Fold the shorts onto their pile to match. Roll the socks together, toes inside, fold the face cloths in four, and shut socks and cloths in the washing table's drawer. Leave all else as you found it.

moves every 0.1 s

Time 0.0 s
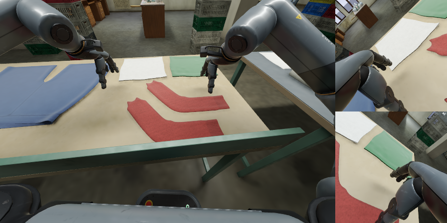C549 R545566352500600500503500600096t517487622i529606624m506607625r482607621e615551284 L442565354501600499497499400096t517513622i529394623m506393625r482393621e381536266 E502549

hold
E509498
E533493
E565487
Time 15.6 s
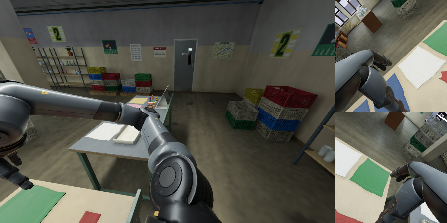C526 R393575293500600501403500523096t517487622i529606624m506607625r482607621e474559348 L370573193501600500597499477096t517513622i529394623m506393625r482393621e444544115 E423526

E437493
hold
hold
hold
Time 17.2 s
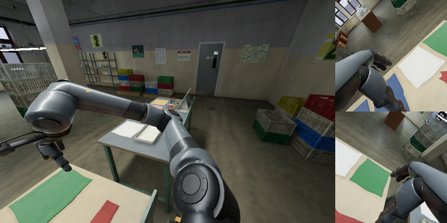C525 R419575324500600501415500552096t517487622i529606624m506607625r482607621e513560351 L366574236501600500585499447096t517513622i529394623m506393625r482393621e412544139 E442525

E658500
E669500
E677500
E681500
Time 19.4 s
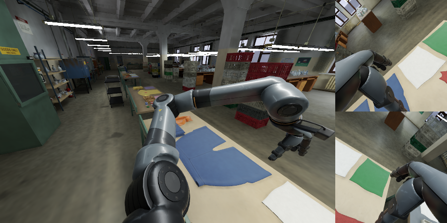C525 R631575222500600500597500526096t517487622i529606624m506607625r482607621e586560135 L603574321500600499403499474096t517513622i529394623m506393625r482393621e501544354 E575525

B484500509
B471500518
B460499526
R493496500 L492496500 B450498532
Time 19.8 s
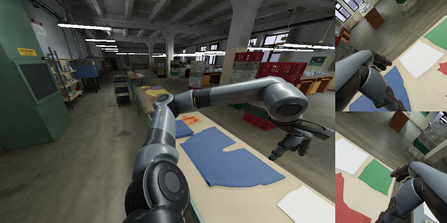C525 R631576222500600500597500526096t517487622i529606623m506607625r482607621e587560135 L603574321499600499403499474096t517513622i529394623m506393625r482393621e505544355 E575525

B443498535
R498499501 B439498535
B438498536
B439498536
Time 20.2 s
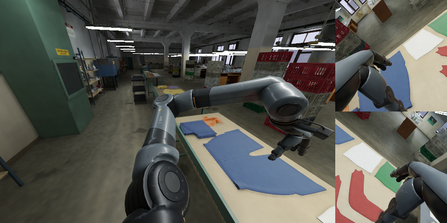C525 R631575223500600500597500526096t517487622i529606623m506607625r482607621e588560135 L603574321500600499403499474096t517513622i529394623m506393625r482393621e506544355 E575525

B444498533
B451499528
B461499522
R504502499 B473499516
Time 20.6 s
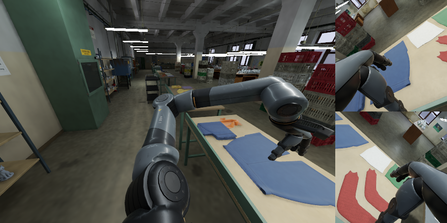C525 R631575223501600500597499526096t517487622i529606623m506607625r482607621e588560135 L604573321500600499403500474096t517513622i529394623m506393625r482393621e505544354 E575525

R505503498 L505502499 B485500509
B495500502
B500500505
L503501500 B501500513
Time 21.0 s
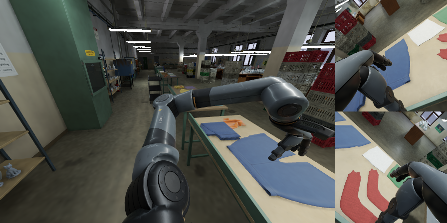C525 R631576222500600500597500526096t517487622i529606623m506607625r482607621e585560135 L603574321499600499403499474096t517513622i529394623m506393625r482393621e501544354 E575525

B501500523
R497498502 L497499502 B500500531
B500500538
B500500543
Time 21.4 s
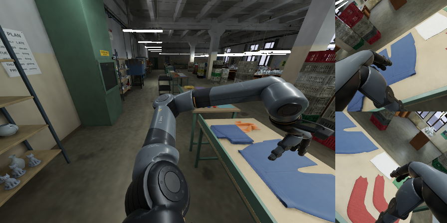C525 R631575222500600500597500526096t517487622i529606623m506607625r482607621e586560135 L603574321500600499403499474096t517513622i529394623m506393625r482393621e501544354 E575525

R501500501 B500500548
L500500500 B500500554
B500500559
B500500564
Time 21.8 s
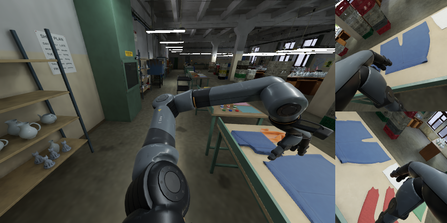C525 R631575223500600500597500526096t517487622i529606623m506607625r482607621e584560133 L603574322500600499403499474096t517513622i529394623m506393625r482393621e504544354 E575525

B500500568
B500500573
B500500576
L499500500 B500500579
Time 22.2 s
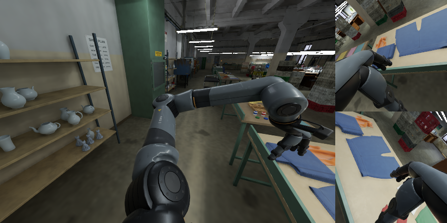C525 R631575223500600500597500526096t517487622i529606623m506607625r482607621e583560133 L603574322500600499403499474096t517513622i529394623m506393625r482393621e504544354 E575525

R499500501 B500500582
B500500583
B500500584
B500500584
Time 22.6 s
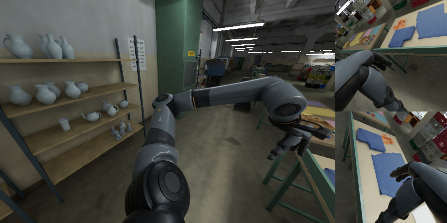C525 R631575223500600500597500526096t517487622i529606623m506607625r482607621e583560133 L603574322500600499403499474096t517513622i529394623m506393625r482393621e505544354 E575525

B500500584
B500500583
B500500581
B500500579
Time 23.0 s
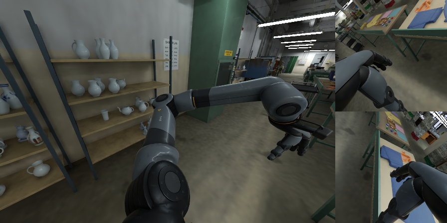C525 R631575223500600500597500526096t517487622i529606623m506607625r482607621e584560133 L603574322500600499403499474096t517513622i529394623m506393625r482393621e504544354 E575525

B500500575
B500500572
B500500568
B500500563
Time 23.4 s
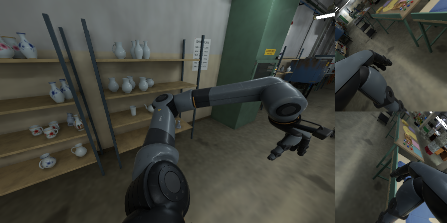C525 R631575223500600500597500526096t517487622i529606623m506607625r482607621e586560136 L603574322500600499403499474096t517513622i529394623m506393625r482393621e501544354 E575525

R500500499 B500500557
B500500552
B500500546
L501500499 B500500540
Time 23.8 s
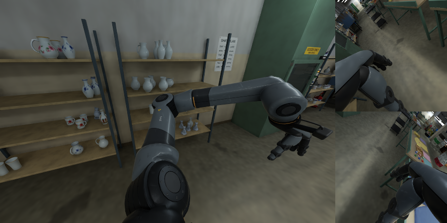C525 R631575223500600500597500526096t517487622i529606623m506607625r482607621e585560134 L603574322500600499403499474096t517513622i529394623m506393625r482393621e503544354 E575525

B500500533
R500500498 B500500526
L500499499 B500500519
B500500512
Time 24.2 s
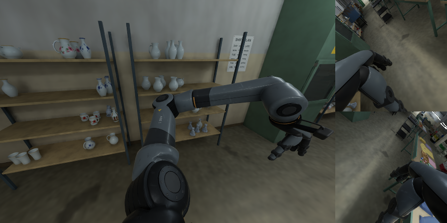C525 R631575222500600499597500526096t517487622i529606623m506607625r482607621e586560135 L603574321500600499403499474096t517513622i529394623m506393625r482393621e501544354 E575525

L501500498 B500500505
R500500499
hold
hold
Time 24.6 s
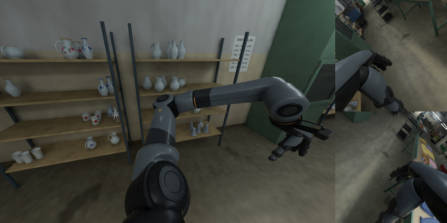C525 R631575222500600500597500526096t517487622i529606623m506607625r482607621e586560135 L603574321500600499403499474096t517513622i529394623m506393625r482393621e501544354 E575525

L499499500
hold
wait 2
E495500
E479503
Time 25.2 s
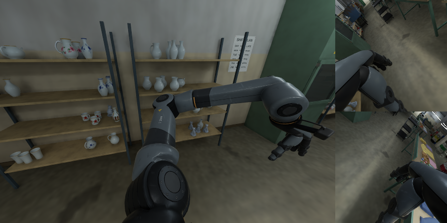C525 R631575223500600500596500526096t517487622i529606623m506607625r482607621e586560136 L603574322500600499403499474096t517513622i529394623m506393625r482393621e501544354 E575525

E454507
E424511
E395516
E371519
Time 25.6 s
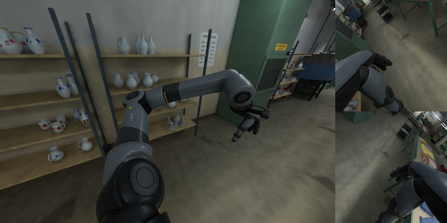C527 R627574258500600500585500552096t517487622i529606623m506607625r482607621e609559162 L573573346500600499414499448096t517513622i529394623m506393625r482393621e466543349 E559527

E352522
E340524
E336525
E339524
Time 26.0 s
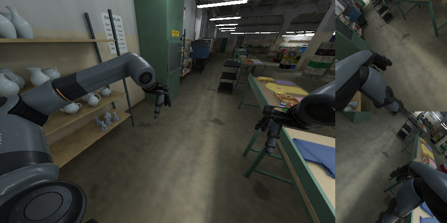C533 R581572330501600500534500594096t517487622i529606623m506607625r482607621e626556243 L484570364500600499465499406096t517513622i529394623m506393625r482393621e398541300 E520533

E349523
E366520
E389517
E418512
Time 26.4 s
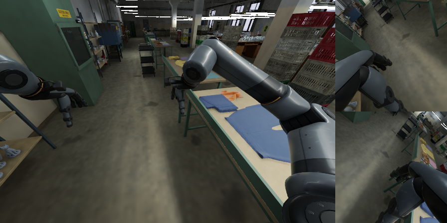C539 R508570357500600500474500597096t517487622i529606623m506607625r482607621e595554312 L409568329501600500526499403096t517513622i529394623m506393625r482393621e376539227 E485539

E450507
hold
hold
hold
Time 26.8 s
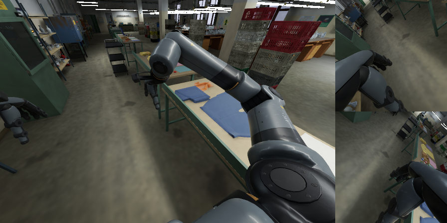C540 R486570356500600500458500591096t517487622i529606623m506607625r482607621e580554327 L393568312501600500542499409096t517513622i529394623m506393625r482393621e379538206 E475540

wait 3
E499500
E487501
E463503
E430506
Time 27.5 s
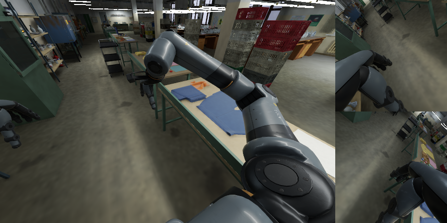C540 R479570355500600500453500588096t517487622i529606623m506607625r482607621e574554331 L389568306501600500547499412096t517513622i529394623m506393625r482393621e380538199 E472540

E398509
E374511
E361512
E362511
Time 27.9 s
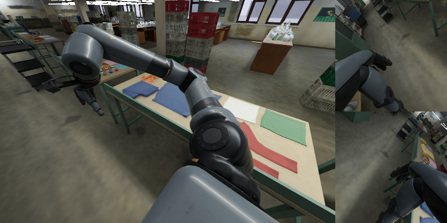C543 R422569329500600501416500555096t517487622i529606623m506607625r482607621e517553353 L366567242501600500583499445096t517513622i529394623m506393625r482393621e409537144 E444543

E376510
E402508
E437505
hold
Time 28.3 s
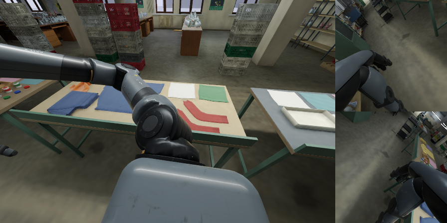C545 R386568282500600501401500511096t517487622i529606623m506607625r482607621e460552346 L375566180501600501599499488096t517513622i529394623m506393625r482393621e458537112 E417545

hold
hold
hold
hold
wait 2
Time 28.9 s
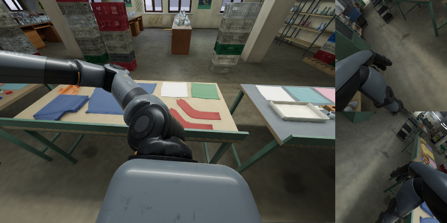C545 R384568277500600501400500507096t517487622i529606623m506607625r482607621e455552344 L378566174501600501600499493096t517513622i529394623m506393625r482393621e463537110 E414545

B503500500
B509500500
B517500500
B526500500
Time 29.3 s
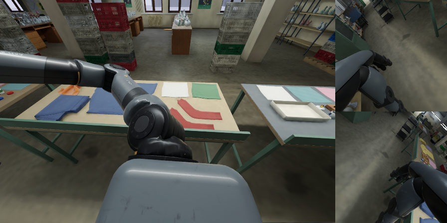C545 R384567277499600501400499507096t517487622i529606623m506607625r482607621e453552344 L377566174500600501600500493096t517513622i529394623m506393625r482393621e462537110 E414545

B534500500
B541500500
B548500501
B553500501
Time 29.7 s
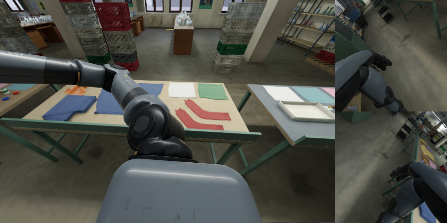C545 R384568277500600501400500507096t517487622i529606623m506607625r482607621e454552344 L378566174500600501600500493096t517513622i529394623m506393625r482393621e463537110 E414545

B558500500
B562500500
B565500500
B567500500
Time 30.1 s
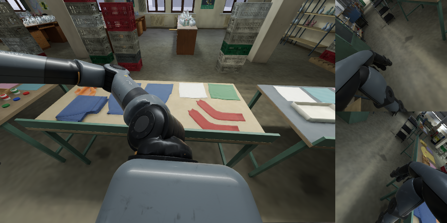C545 R384568277500600501400500507096t517487622i529606623m506607625r482607621e454552344 L378566174501600501600500493096t517513622i529394623m506393625r482393621e463537110 E414545

B567500500
B567500500
B566500500
B564500501
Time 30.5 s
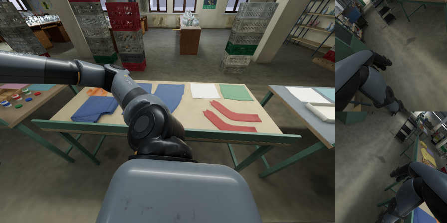C545 R384568277500600501400500507096t517487622i529606623m506607625r482607621e455552344 L378566174501600501600499493096t517513622i529394623m506393625r482393621e463537110 E414545

B560500501
B555500500
B550500500
B544500500
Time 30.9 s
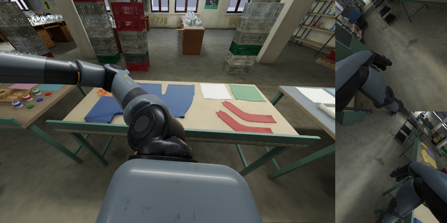C545 R384568277500600500400500507096t517487622i529606623m506607625r482607621e455552344 L378566174501600501600499493096t517513622i529394623m506393625r482393621e464537110 E414545

B537500500
B530500500
B522500500
B513500500
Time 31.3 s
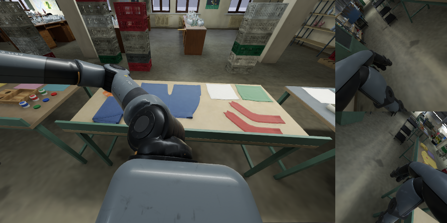C545 R384568277500600500400500507096t517487622i529606623m506607625r482607621e455552344 L378566174501600501600499493096t517513622i529394623m506393625r482393621e464537110 E414545

B505500500
hold
hold
hold
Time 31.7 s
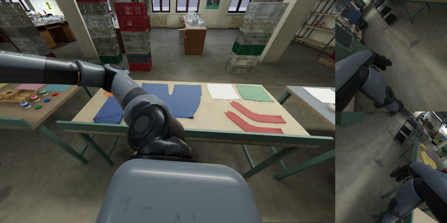C545 R384568277500600500400500507096t517487622i529606623m506607625r482607621e454552344 L378566174501600501600499493096t517513622i529394623m506393625r482393621e463537110 E414545

hold
hold
hold
hold
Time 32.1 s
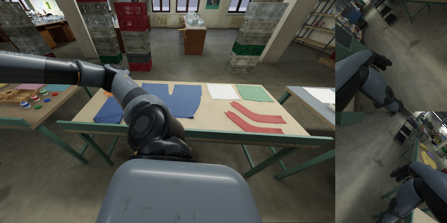C545 R384568277500600501400500507096t517487622i529606623m506607625r482607621e455552344 L378566174501600501600499493096t517513622i529394623m506393625r482393621e464537110 E414545

E501500
E513502
E535504
E564507
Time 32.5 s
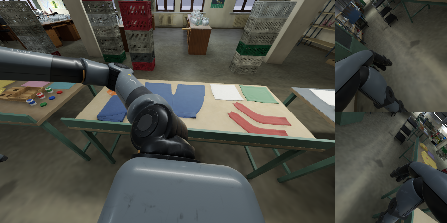C545 R386568283500600501401500512096t517487622i529606623m506607625r482607621e461552347 L375566181501600501599499488096t517513622i529394623m506393625r482393621e457537112 E417545

E594510
E621512
E641515
E655516
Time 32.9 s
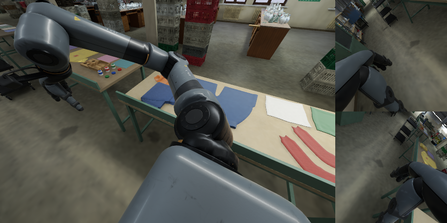C548 R423567331500600501417500556096t517487622i529606623m506607625r482607621e518551354 L367565246501600500583499444096t517513622i529394623m506393625r482393621e408536147 E444548

E661517
E660517
E651516
E635514
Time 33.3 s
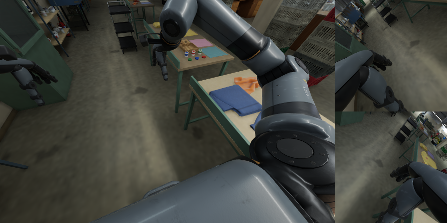C552 R506565360500600500473500596096t517487622i529606623m506607625r482607621e594550316 L408564331501600500527499404096t517513622i529394623m506393625r482393621e376534228 E484552

E611511
E583508
E550505
hold
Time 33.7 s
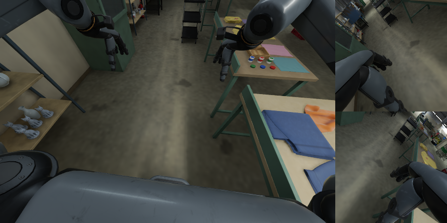C555 R558565348501600500514500599096t517487622i529606623m506607625r482607621e620549273 L456563361501600499486499401096t517513622i529394623m506393625r482393621e386533280 E508555

hold
hold
hold
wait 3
B500500497
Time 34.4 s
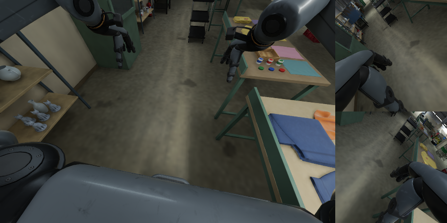C555 R561565346501600500517500599096t517487622i529606623m506607625r482607621e622549269 L460563363500600499483499401096t517513622i529394623m506393625r482393621e387533284 E510555

B501500492
B502500484
B502500477
B502500470
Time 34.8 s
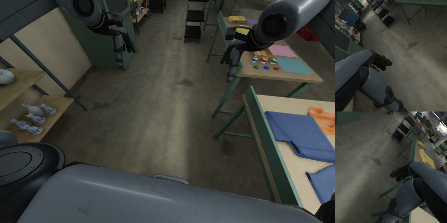C555 R561565346501600500517500599096t517487622i529606623m506607625r482607621e622549269 L460563363501600499483499401096t517513622i529394623m506393625r482393621e388533284 E510555

R502500499 L502500500 B503500464
B504500458
B504500452
B505500447
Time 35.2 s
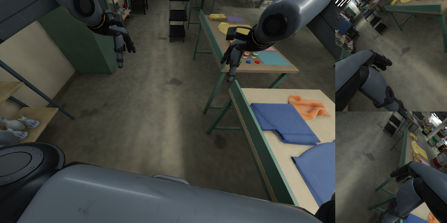C555 R561565346501600500517500599096t517487622i529606623m506607625r482607621e622549269 L460563363501600499483499401096t517513622i529394623m506393625r482393621e388533284 E510555

B506500442
R501500500 L501499500 B506500437
B506500433
R501500499 B506500428
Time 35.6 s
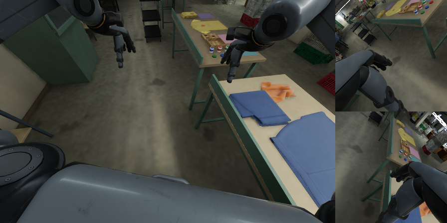C555 R562565346501600500517500599096t517487622i529606623m506607625r482607621e622549269 L460563363501600499483499401096t517513622i529394623m506393625r482393621e388534284 E510555

L501500499 B507499424
B507499422
B507499420
B507499418
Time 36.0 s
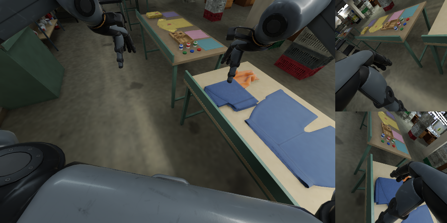C555 R562565346501600500517500599096t517487622i529606623m506607625r482607621e623549265 L460563363500600499483499401096t517513622i529394623m506393625r482393621e390534288 E510555

B508499416
R501499499 L501499499 B508499416
B508499416
B507499416
